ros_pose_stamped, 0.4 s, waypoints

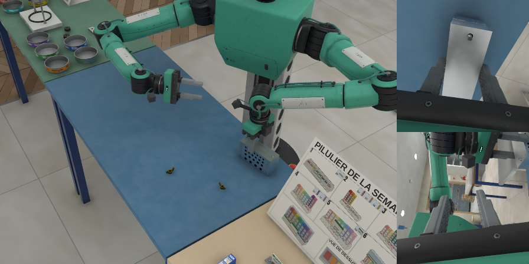R 466 -46 231, -29 96 -1, 27 8 -96, 38. L 463 187 81, 0 2 -100, -96 29 1, 47. Camera 1559 563 1187, -64 -36 -68, -50 87 1
right_pose: {position: {x: 0.4657, y: -0.0457, z: 0.2313}, orientation: {x: -0.679, y: -0.205, z: 0.002, w: 0.705}}
right_gripper: {position: 0.0384}
left_pose: {position: {x: 0.4626, y: 0.1866, z: 0.0807}, orientation: {x: -0.597, y: 0.802, z: 0.010, w: 0.007}}
left_gripper: {position: 0.0474}

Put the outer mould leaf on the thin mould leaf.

right_pose: {position: {x: 0.4662, y: -0.0454, z: 0.2310}, orientation: {x: -0.678, y: -0.206, z: 0.002, w: 0.705}}
left_pose: {position: {x: 0.4617, y: 0.1861, z: 0.0789}, orientation: {x: -0.598, y: 0.801, z: 0.010, w: 0.004}}
left_gripper: {position: 0.0644}
